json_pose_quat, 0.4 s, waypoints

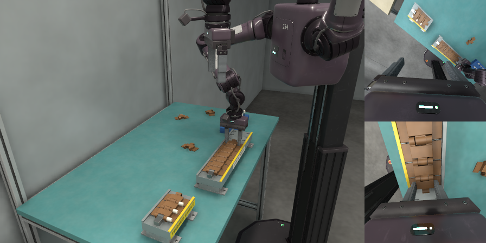R 282 -62 77, 0 0 -100, 83 -56 0, 45. L 438 266 481, 0 0 -100, 0 -100 0, 110. Base. Camera 614 1037 684, -9 -91 -41, -99 11 -3
{"right": {"position": [0.282, -0.062, 0.077], "rotation": [0.001, -0.883, -0.469, -0.001], "gripper": 0.045}, "left": {"position": [0.438, 0.266, 0.481], "rotation": [0.001, 1.000, 0.000, -0.001], "gripper": 0.110}, "base": [0.000, 0.000, 0.000]}

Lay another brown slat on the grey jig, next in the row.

{"right": {"position": [0.282, -0.062, 0.080], "gripper": 0.055}, "left": {"rotation": [0.000, 1.000, 0.000, -0.001]}}
